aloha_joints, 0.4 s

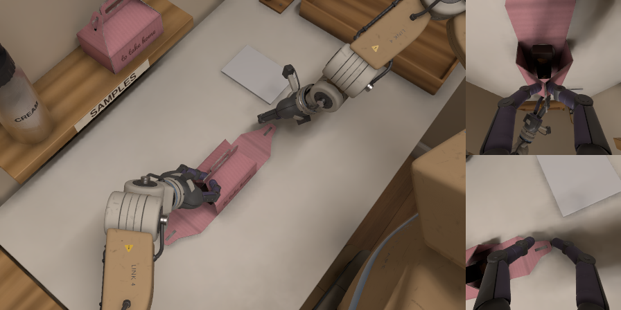R joints 120 16 -126 112 -51 -15 -63, 479 -149 41, 47 8 -88, -36 -89 -28, 28, tips 0 -23 146, 0 22 147. L joints 99 32 -94 87 -53 25 -25, 467 82 90, 1 -65 -76, 100 2 0, 6, tips 0 13 145, 0 -10 145. Torso joints 375. Base. Camera 185 349 1003, 28 -34 -90, -75 -66 2
[1.726, 0.559, -1.633, 1.518, -0.926, 0.430, -0.432, 0.05, 0.000, 0.013, 0.145, 0.000, -0.010, 0.145, 2.101, 0.283, -2.200, 1.952, -0.890, -0.257, -1.097, 0.22, 0.000, -0.023, 0.146, 0.000, 0.022, 0.147, 0.375, 0.000, 0.000, 0.000]

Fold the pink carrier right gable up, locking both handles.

[1.719, 0.564, -1.631, 1.538, -0.925, 0.417, -0.423, 0.00, 0.000, 0.010, 0.143, 0.000, -0.006, 0.144, 2.050, 0.274, -2.208, 1.941, -0.865, -0.303, -1.099, 0.25, 0.000, -0.025, 0.146, 0.000, 0.024, 0.147, 0.374, 0.000, 0.000, 0.000]
